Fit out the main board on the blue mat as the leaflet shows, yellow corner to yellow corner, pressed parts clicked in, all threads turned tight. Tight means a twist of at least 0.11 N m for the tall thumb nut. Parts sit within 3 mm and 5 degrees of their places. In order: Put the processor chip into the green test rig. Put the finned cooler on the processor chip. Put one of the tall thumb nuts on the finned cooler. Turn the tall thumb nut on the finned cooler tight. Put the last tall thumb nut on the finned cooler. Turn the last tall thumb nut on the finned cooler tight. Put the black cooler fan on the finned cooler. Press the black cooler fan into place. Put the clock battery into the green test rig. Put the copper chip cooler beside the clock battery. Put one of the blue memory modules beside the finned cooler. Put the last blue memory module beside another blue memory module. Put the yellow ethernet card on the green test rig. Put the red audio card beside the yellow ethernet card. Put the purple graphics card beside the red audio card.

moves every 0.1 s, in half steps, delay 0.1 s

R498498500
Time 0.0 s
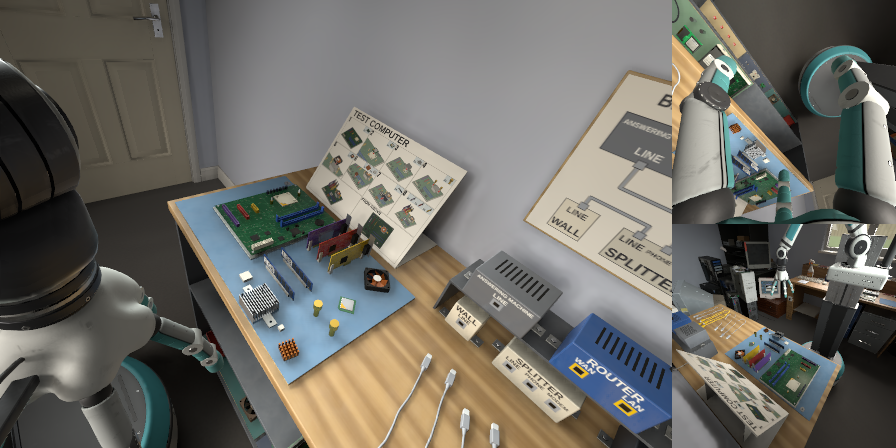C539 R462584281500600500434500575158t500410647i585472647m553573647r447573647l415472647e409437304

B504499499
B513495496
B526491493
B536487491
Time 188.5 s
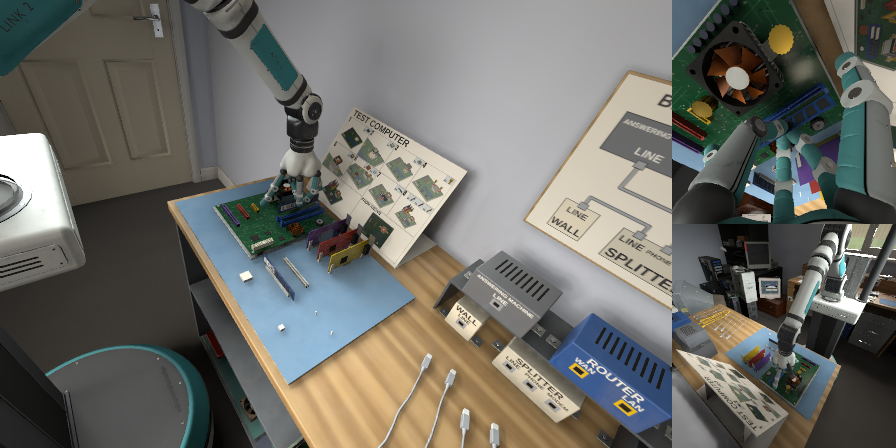C539 R498625428508599492561489422001t500494645i589471645m505507647r494508648l405469643e436497381

R498506498
R499508496500500498500
R501508496
R500510498
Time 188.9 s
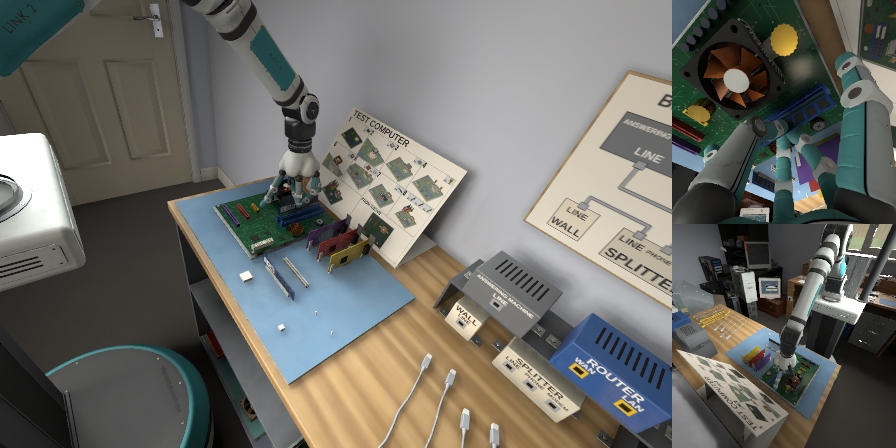C539 R497627428509599490561487422001t500494645i589471645m505507647r494508648l405469643e436498382

R500510498
R500510498t499517488m485481483r513486488
R500514498
R500516498
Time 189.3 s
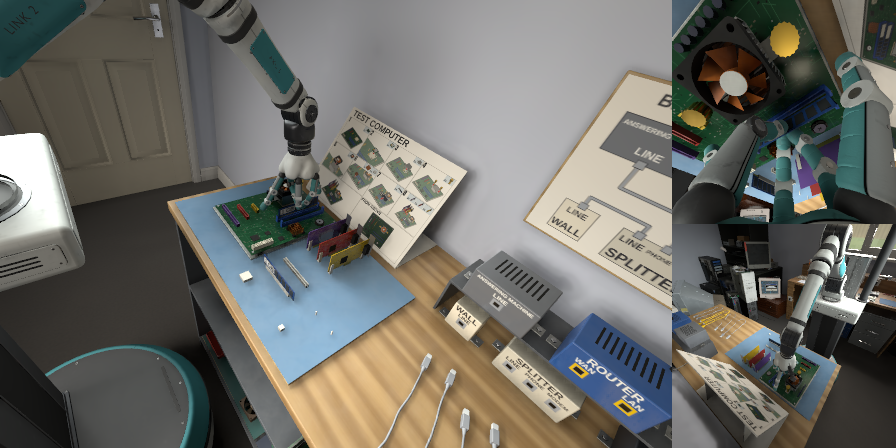C539 R498629428510599490561487422001t500494645i589471645m505508647r494508648l405469643e436499382

R499512496
hold
hold
R499512496
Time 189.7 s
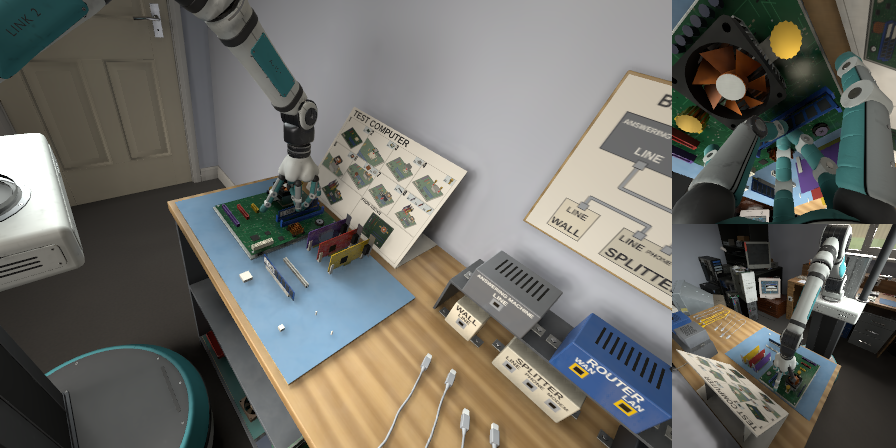C539 R497630428510599490561487422000t500495644i589471645m505508647r494508648l405469643e437499383

R499518496
R499522496
R497524495
Rt500517488m488482486r513482485
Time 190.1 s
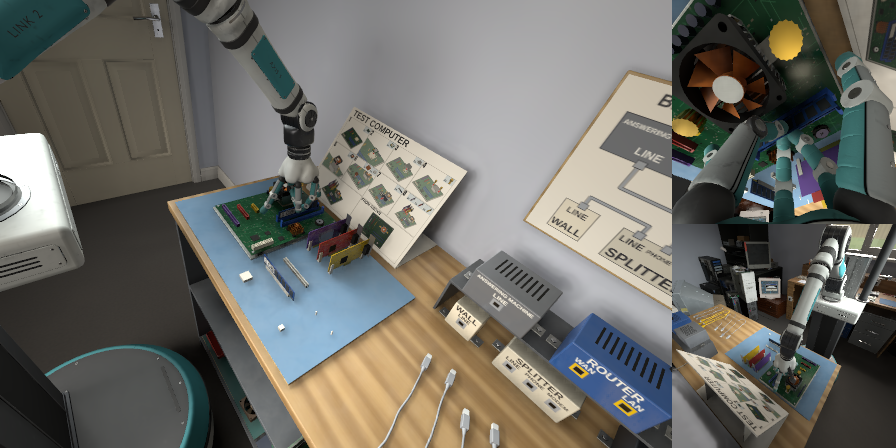C539 R498631428510599491561487422000t500495644i589471645m505508647r494508648l405469643e437500383

hold
R497510497
R499500496
hold
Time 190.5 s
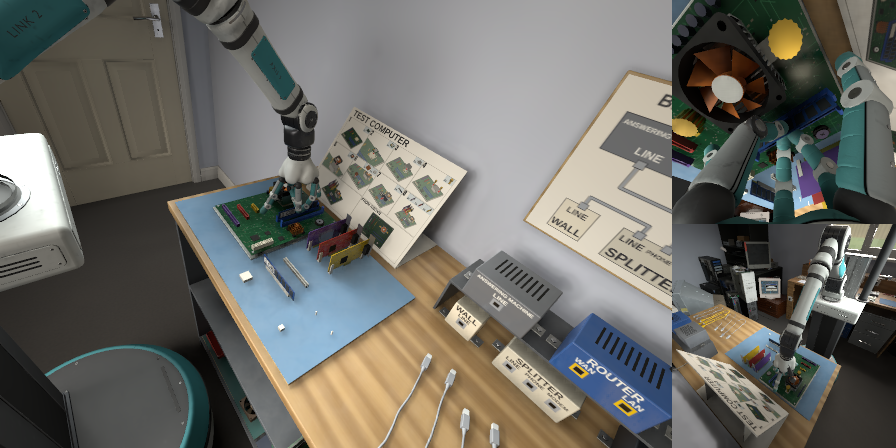C539 R498631428509599491561487422000t500495644i589471645m505508647r494508648l405469643e437500383

R500500498
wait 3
Rt500509495m493491494r507491494l498499498
Rt500499500m500499500r500499500l499500500
Rm500501500r500501500
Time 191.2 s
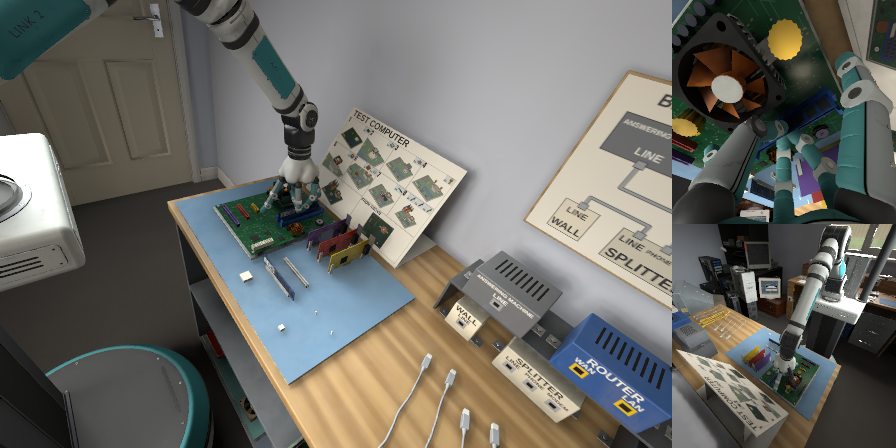C539 R498631428509599490561487422002t500494645i589471645m506509648r493509648l406470644e437500383

Rm500500499r500500499
Rt500499500m500500499r500500499
Rt500498500i502499499m501501499r500501499
Rt500496500i504499498m502502499r499502499l497499498
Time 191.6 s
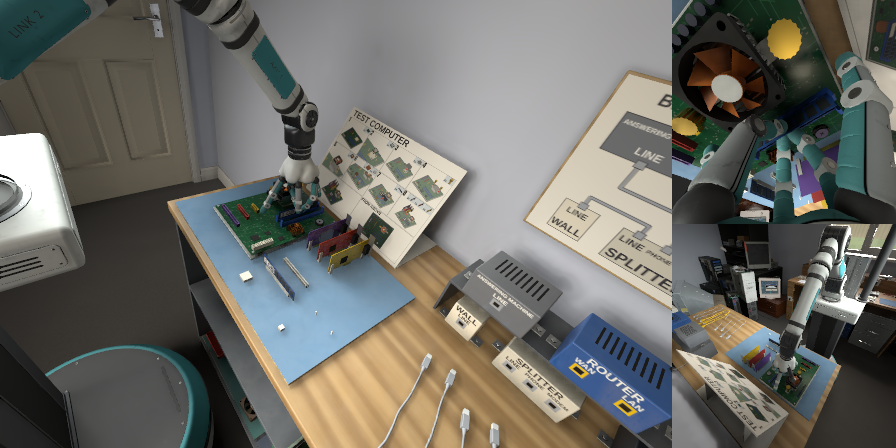C539 R498631428509599491562487422005t500493645i589471645m507510648r492510648l405469643e437500383

Rt500496500r499501499
R498502498t500495501m501501500
hold
hold
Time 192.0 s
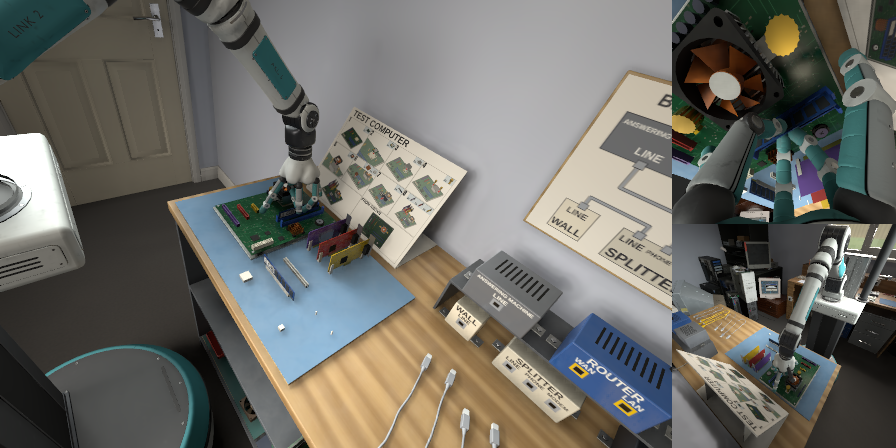C539 R498631428509599491562488422008t500492644i593470643m508512647r491511647l402468641e437500382

Rt500496501
hold
Rt500495502
hold
R494494501t500490503i508497496m502502500r498503500l494498496
R494480501t500488503i512496493r499502499l490497493
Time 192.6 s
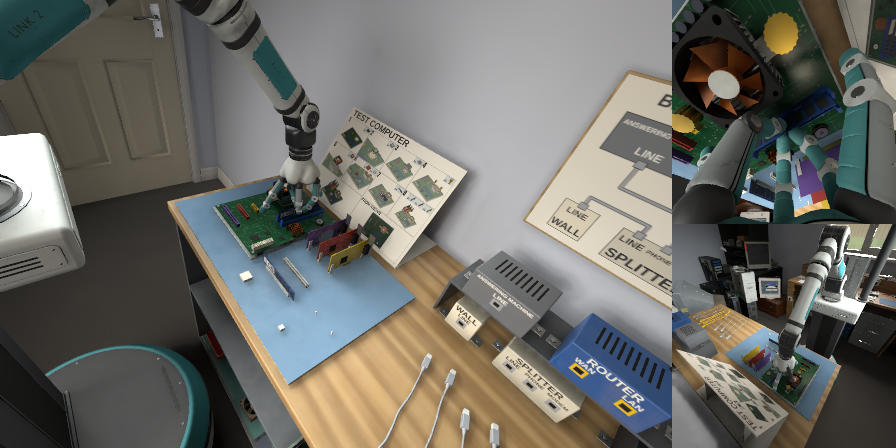C539 R498631428508599491561488422010t500490644i594470643m508512647r491511647l401468641e437499382

R494464493498492498500t500487503i513496491m501501499
R495450475498482498500t500490503i511496492l494498495
R495446446498464500500t500500501i509497492
R493452418500442500500t500506499i507498494l496498497
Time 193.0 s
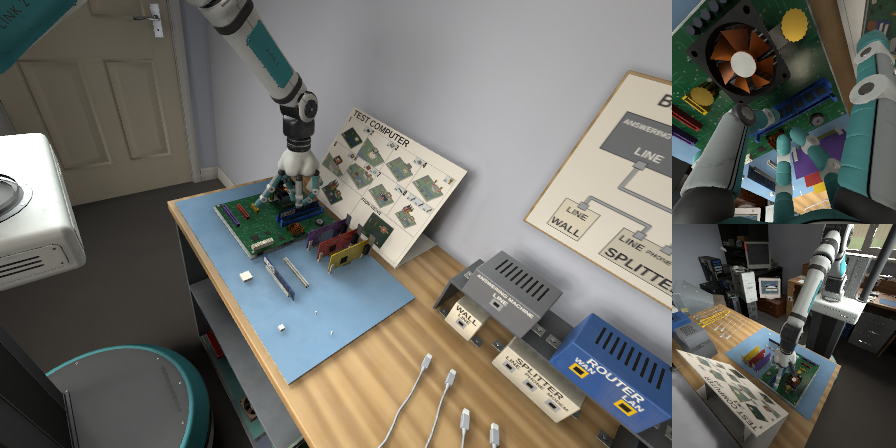C539 R497620421511599492576487436020t500478648i610464632m509513646r490513646l394466635e433492377

R489464402500428500500
R488478396498424500500l496499497
R489490398498426502500l495499495
R491500402498430502500t500501500
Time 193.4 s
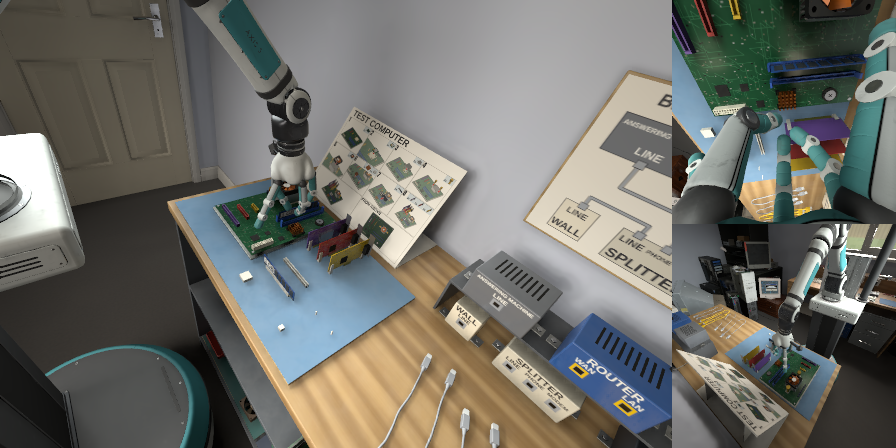C539 R495617402513599498597487478016t500483646i612464629m509513646r490513646l390464632e428482363

R490504406498432500500l497499497
R491510410498434500500l498499498
R490516412498436500500
R490520416498438500500l496499496
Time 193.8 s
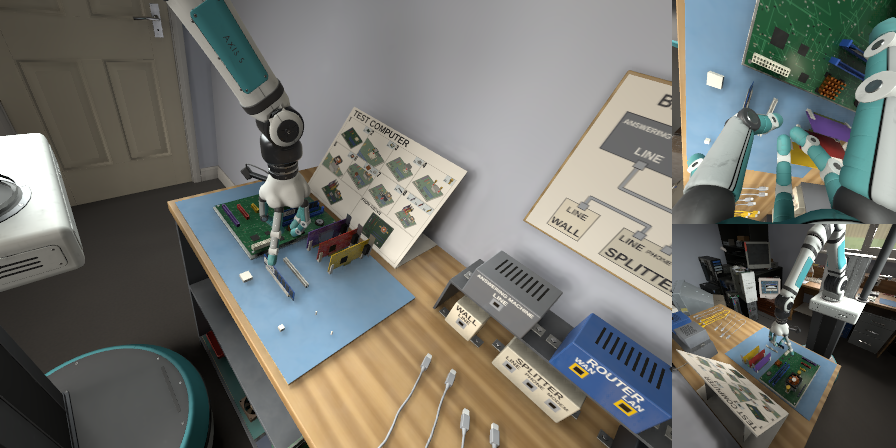C539 R493619383512599504596487526016t500484647i612464629m509513646r490513646l390464632e427478354

R491530420498440500500
R493536428500446500500
R494536450500464500500
R497528474498482500500
